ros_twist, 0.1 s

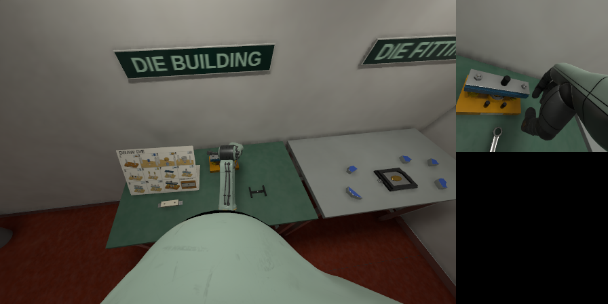R 626 -86 178, 4 -2 -100, 90 -43 4, 13, tips 22 34 129, 23 79 131, 8 52 89, -13 48 80. Base. Head -6 52. Camera 104 -7 918, 61 -6 -79, -10 -99 0

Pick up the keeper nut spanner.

twist: {linear: {x: -0.065, y: 0.019, z: -0.077}, angular: {x: 0.01, y: -0.05, z: -0.71}}
gripper: {position: 0.013}
thumb: {thumb_x: 0.000, thumb_y: 0.000, thumb_z: 0.000}
index: {index_x: 0.000, index_y: 0.000, index_z: 0.000}
middle: {middle_x: 0.000, middle_y: 0.000, middle_z: 0.000}
ring: {ring_x: 0.000, ring_y: 0.000, ring_z: 0.000}
cmd_vel: {linear: {x: 0.000, y: 0.000}, angular: {z: 0.00}}
head: {pan: 0.00, tilt: 0.00}
